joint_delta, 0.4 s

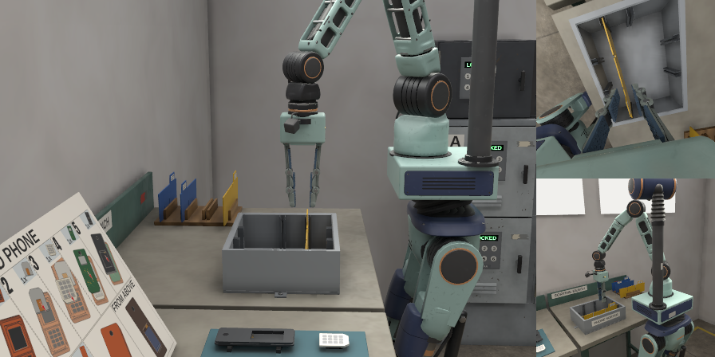R joints -44 16 -5 127 2 37 -52, 317 236 162, 0 0 -100, 100 0 0, 30. Torso joints 437. Base. Camera 291 1715 514, 7 -98 -21, -100 -7 -1

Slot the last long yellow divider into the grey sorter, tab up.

R627477468507511522338500 B500500500
